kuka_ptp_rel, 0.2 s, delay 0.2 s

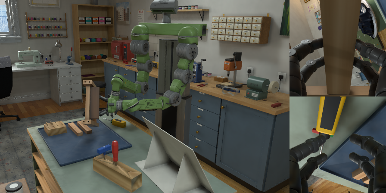R joints -2 -25 28 113 109 147 100, 360 -237 93, 6 -18 -98, 95 31 0, 39, tips 18 -27 146, 18 28 146, -18 28 147, -18 -28 146. L joints -21 6 13 77 -112 39 68, 621 -152 239, 60 -80 -2, 35 28 -90, 42, tips 18 31 144, 18 -27 144, -18 -27 144, -18 32 145. Torso joints 792. Base. Camera 1688 1002 747, -78 -56 -28, -58 81 2

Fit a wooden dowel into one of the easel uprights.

R: PTP_REL {A1 3.24, A2 2.95, A3 3.58, A4 -5.42, A5 2.40, A6 -3.21, A7 -19.29}
R: GRIP(0.0)
R: SET_thumb({thumb_x 0.0, thumb_y 19.5, thumb_z -10.0})
R: SET_index({index_x 0.0, index_y -27.5, index_z -14.9})
R: SET_middle({middle_x 0.0, middle_y -27.2, middle_z -14.9})
R: SET_ring({ring_x 0.0, ring_y 27.5, ring_z -14.9})
L: PTP_REL {A1 1.95, A2 4.59, A3 -0.11, A4 -1.54, A5 -4.80, A6 4.14, A7 -15.34}
L: GRIP(27.6)
